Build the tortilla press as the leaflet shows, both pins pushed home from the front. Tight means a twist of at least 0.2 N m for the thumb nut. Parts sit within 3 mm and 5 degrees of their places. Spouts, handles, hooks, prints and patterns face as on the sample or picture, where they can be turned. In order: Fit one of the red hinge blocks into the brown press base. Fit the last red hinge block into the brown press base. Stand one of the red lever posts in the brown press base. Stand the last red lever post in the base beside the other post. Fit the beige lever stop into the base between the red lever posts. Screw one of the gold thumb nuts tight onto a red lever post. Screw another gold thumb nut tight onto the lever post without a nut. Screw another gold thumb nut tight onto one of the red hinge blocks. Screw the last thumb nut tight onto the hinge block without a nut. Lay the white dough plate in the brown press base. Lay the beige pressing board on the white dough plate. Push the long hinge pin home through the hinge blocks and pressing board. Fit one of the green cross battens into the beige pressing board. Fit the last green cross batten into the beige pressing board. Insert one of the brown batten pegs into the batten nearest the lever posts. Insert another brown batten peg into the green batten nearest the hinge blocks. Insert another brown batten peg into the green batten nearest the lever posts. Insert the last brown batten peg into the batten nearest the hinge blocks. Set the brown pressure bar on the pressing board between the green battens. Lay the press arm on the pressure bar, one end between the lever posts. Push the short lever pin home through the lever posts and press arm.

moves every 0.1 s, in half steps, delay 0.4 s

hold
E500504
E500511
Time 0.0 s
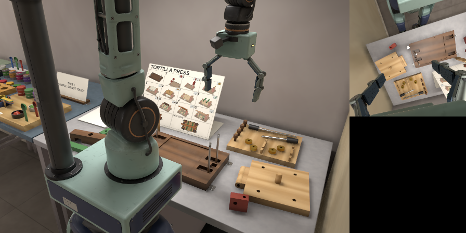C527 R539579444499600500417500556138e470481398

E500515
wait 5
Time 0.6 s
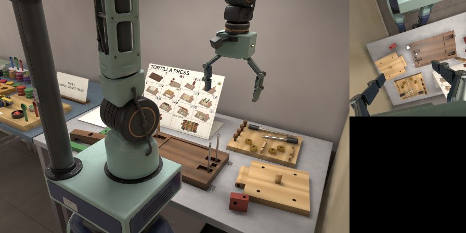C527 R539579444499600500417500556138e470481398

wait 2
R502514492500498500460
R503532483500494500460
R507554471500490500460
R509570460500488500460
R512582453500486500460
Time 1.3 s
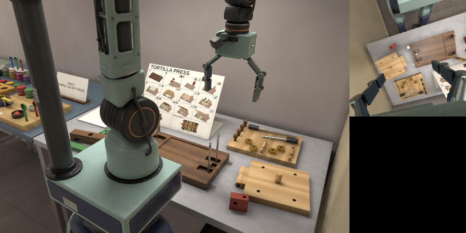C527 R539580443499600500417500555137e470481398

R512588449500486500500
R512590449499484498500
R512590449499484498500
R512592449500484500500
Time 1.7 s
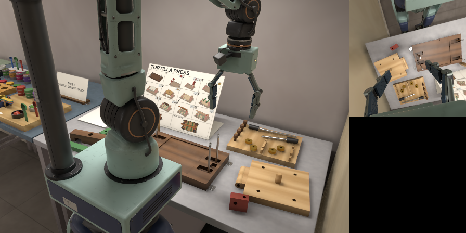C527 R541592436499600500413499549095e474482400

R513590451502486499500
R511586452501486497500
R511578455499486498500
R508558466499490498500
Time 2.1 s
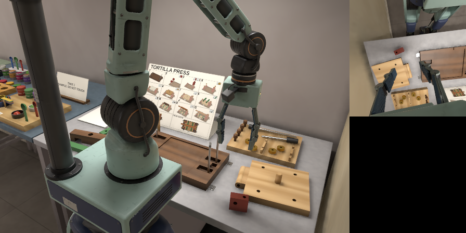C527 R544615424498600500407499536076e485483406

R504538478499494498500
R501518490499496498500
hold
hold
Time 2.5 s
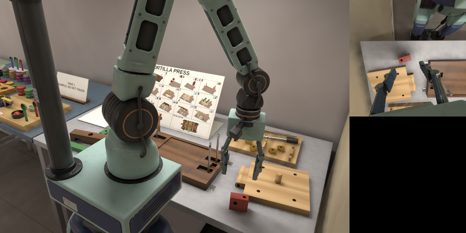C527 R546632415499600500404499527076e500487411

hold
E500509
E500532
E500562
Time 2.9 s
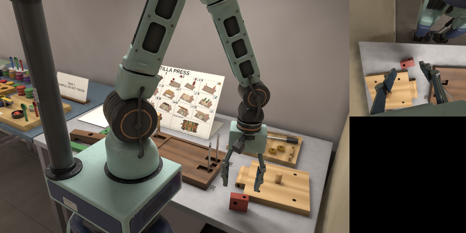C527 R546634413499600500403499526076e503488412

E500583
E500585
E500564
hold
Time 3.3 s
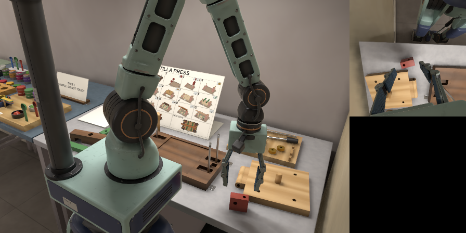C527 R546634413499600500403500526076e503488412

hold
hold
hold
hold
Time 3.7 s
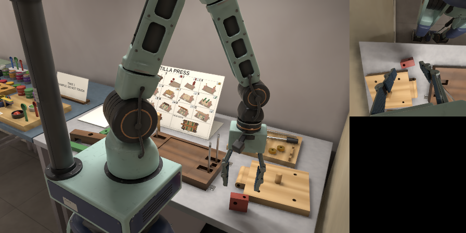C527 R546634413499600500403500526076e503488412

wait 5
R502512499
R502526499
R501538502
R499546503
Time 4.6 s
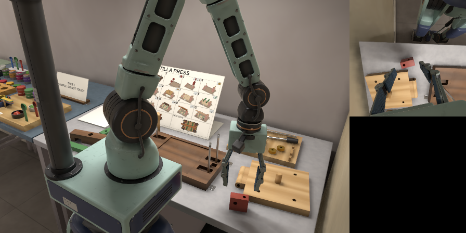C527 R546634413499600500403500526076e503488412

R500546500
R500540500
R500534500
R498528501
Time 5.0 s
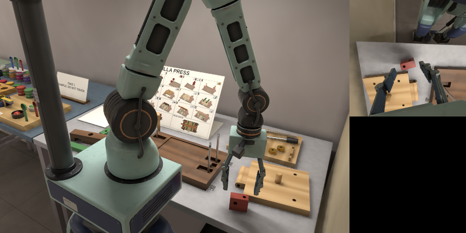C527 R546640413499600500403499526076e511492413

R500516500
hold
hold
hold
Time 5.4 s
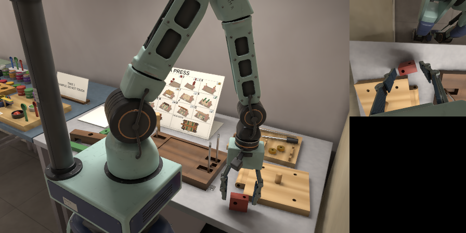C527 R546649413499600500403499526076e519496414

R500500500501500502460
R500500500500500500460
R500500500500500500460
R498498501500500500460
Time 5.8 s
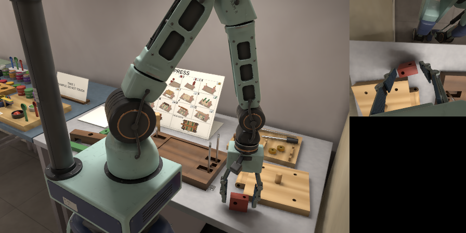C527 R546650413499600500403499526076e520497414

R500500500500500500460
R499500498500500500490
R500500500500500500490
R500500500500500500490
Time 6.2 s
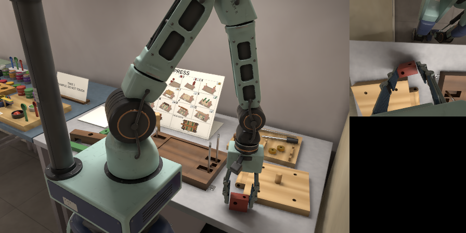C527 R546650414499600500403499526053e520497414

hold
hold
hold
hold
hold
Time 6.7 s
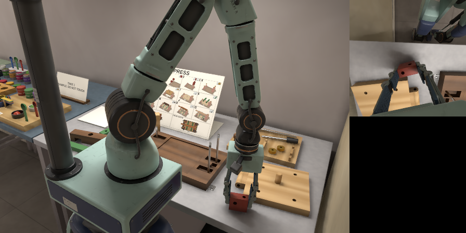C527 R546650413499600500403499526053e520497414

R500484500
R500464500
R500442500
R500426500
R500418500
R500414500
R499414506500496500500
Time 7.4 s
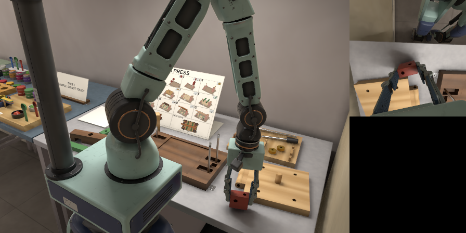C527 R546645413499600500403499526053e512492413

R496416512500490500500
R489416527498482501500
R482422541499472503500
R473438561501458502500
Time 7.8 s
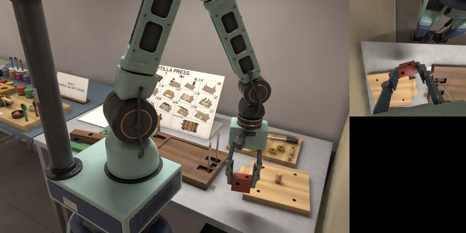C527 R546627413500600500403500525053e493484408

R469452576500446500500
R467472577500446500500
R468488572501448502500
R471498568501452502500
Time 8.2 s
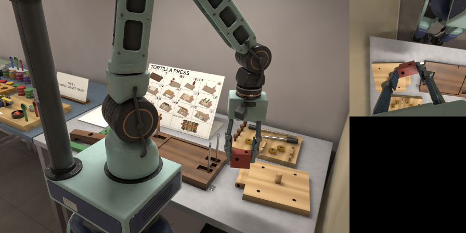C527 R542608422499600500400499503053e478482402

R471500568501452502500
R463504575501444502500
R457506584501436502500
R452508587502434499500
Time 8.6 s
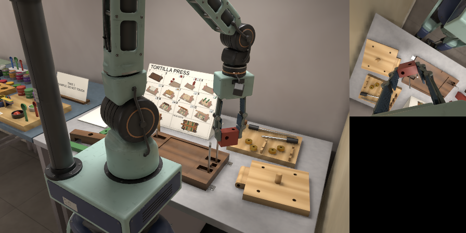C527 R536604436500600499405499469053e475482402

R450512587503432501500
R447514583503432501500
R446516582501432502500
R446518577501432502500
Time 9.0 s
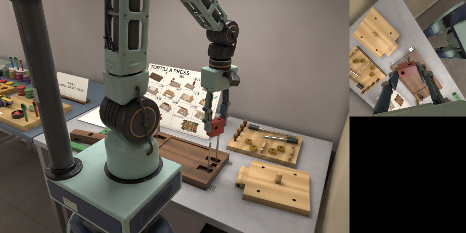C527 R528605453500600498428499431053e478482406

R443522574503432501500
R440524572503432501500
R438526573503430501500
R437528568500430500500
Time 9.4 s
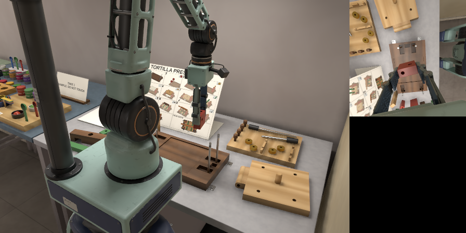C527 R515608473500600498479498402053e481483415

R438530565501434502500
R435532565501434502500
R436534562503434501500
R440536557503436501500
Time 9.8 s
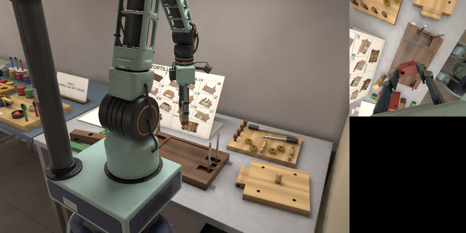C527 R503614487500600499525499403053e485486426

R446538548501444502500
R465538533501464502500
R486532514503486501500
R497518502
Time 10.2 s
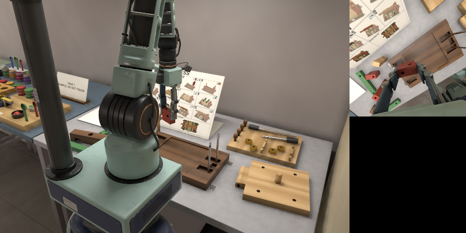C527 R489621501500600499570499428053e488492439

R500506500500500500500
R502500499
hold
hold
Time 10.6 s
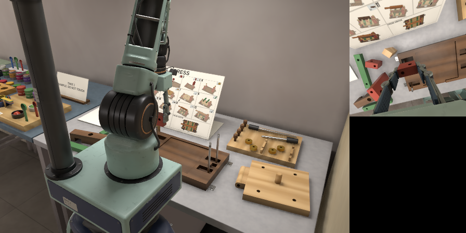C527 R483629507500600499584500446053e489496446

hold
hold
hold
hold
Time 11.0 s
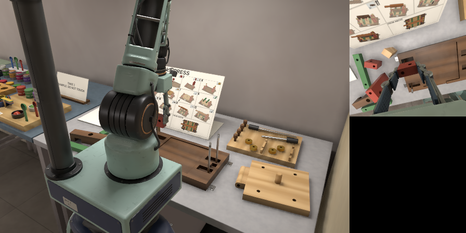C527 R483629507500600499584500446053e489496446

R500504500
R500510500
R500514500502500499500
R501514502
R500516500
R500518500
R500522500
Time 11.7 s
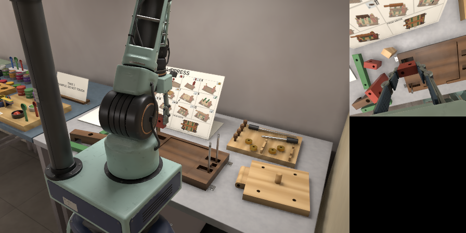C527 R483631507500600500584500446053e489497447

R500522500
R500516500
hold
hold
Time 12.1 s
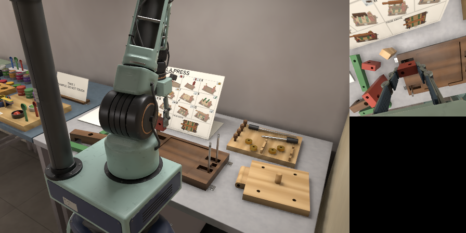C527 R483633508500600500584500446053e490499450

hold
R500516500
R500530500
R500538500499500498500
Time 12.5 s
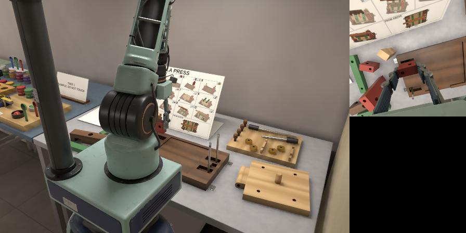C527 R483636508500600500584500446053e490499451

R500540500
R500538500
R500532500
R500528500
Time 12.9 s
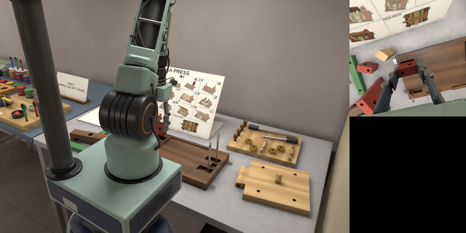C527 R483640508500600500584500446053e490502453

R500524500
hold
R500514500
hold
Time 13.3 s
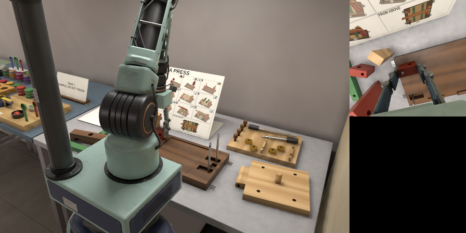C527 R483646508501600500584499446053e490505458

hold
R500508500
R500504500
R500502500
hold
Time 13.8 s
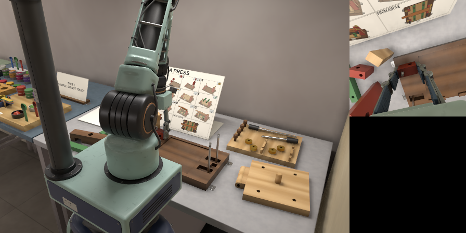C527 R483647508501600500584499446053e490505458

hold
R500502500500500500523
hold
hold
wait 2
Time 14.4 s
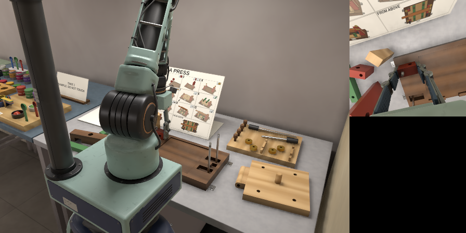C527 R483647508501600500584499446053e490505458

hold
hold
hold
R500484500
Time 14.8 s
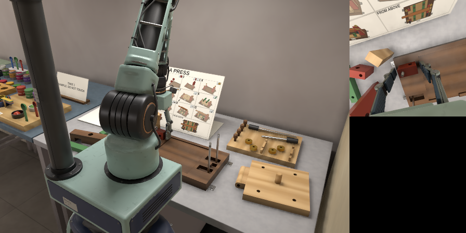C527 R483647508501600500584499446076e490505458

R498466501e489482481
R489448509500504500500
R476438521500510500500
R455452540500520500500
R435474558498530501500
R426494569498534501500
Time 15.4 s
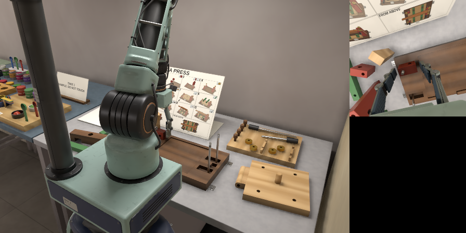C527 R483642508501600500584499446076e488502454

R426504569500534500500
R430506564500532500500
R435506558500530500500
R451506545503524501500
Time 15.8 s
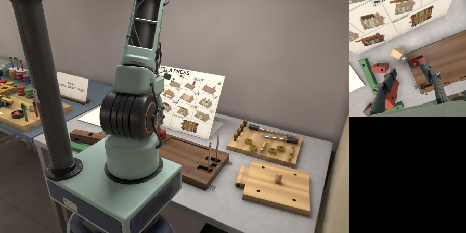C527 R472633518500600499573499432076e482503458

R468504528503514501500
R486500514
R496500505500502500500
hold
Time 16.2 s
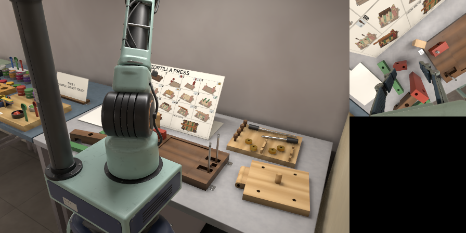C527 R457634532501600498555498416076e473511466

hold
hold
hold
hold
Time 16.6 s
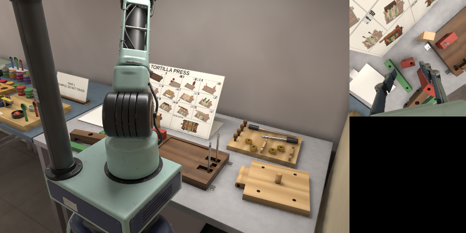C527 R454635534501600499551499414076e472512467

R501512497
R501526497
R500538500501498502500
R500546500
R500546500
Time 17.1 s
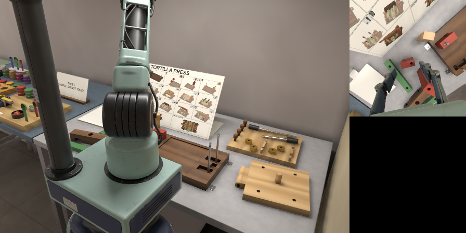C527 R454636534501600499551499414076e472512468

R500542500
R500534500
R500526500
R498514501
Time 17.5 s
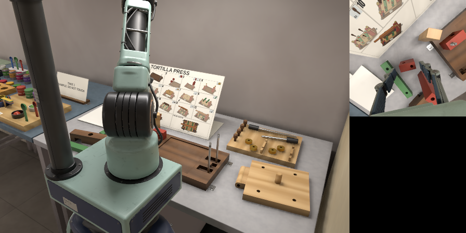C527 R454646534500600499552499414076e472516471

hold
hold
hold
R500500500500500500460
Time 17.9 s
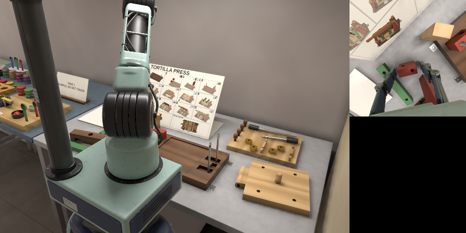C527 R454650534500600499552500414076e472520474

R500500500500500500460
R500500500500500500460
R500500500500500500460
R500500500500500500460
R500500500500500500490
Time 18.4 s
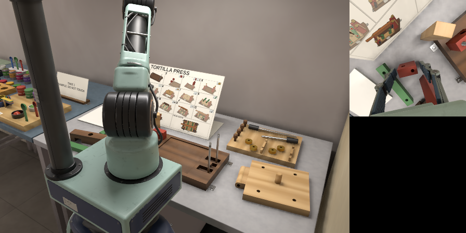C527 R454650534500600500552500414070e472520474

R500500500500500500490
R500500500500500500490
hold
hold
